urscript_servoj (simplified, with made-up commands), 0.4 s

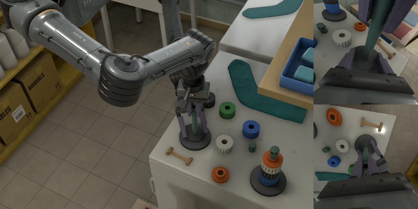R joints 79 16 -106 97 -72 -12 63, 405 -45 993, 0 0 -100, -95 -31 0, 17. L joints 7 25 -61 91 2 -17 -158, 406 -45 884, 56 -64 -52, -75 -66 0, 64. Torso joints 596. Base. Camera 790 -787 1991, -38 54 -75, 87 49 -9
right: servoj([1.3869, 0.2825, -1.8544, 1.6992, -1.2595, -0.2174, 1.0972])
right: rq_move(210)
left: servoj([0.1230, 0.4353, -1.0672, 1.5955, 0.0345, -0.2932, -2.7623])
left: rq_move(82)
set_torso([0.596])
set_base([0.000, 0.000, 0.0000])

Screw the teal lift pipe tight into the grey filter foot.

right: servoj([1.3950, 0.2798, -1.8660, 1.7002, -1.2499, -0.2108, 1.9209])
right: rq_move(221)
left: servoj([0.1229, 0.4340, -1.0678, 1.5935, 0.0345, -0.2942, -2.7627])
left: rq_move(106)
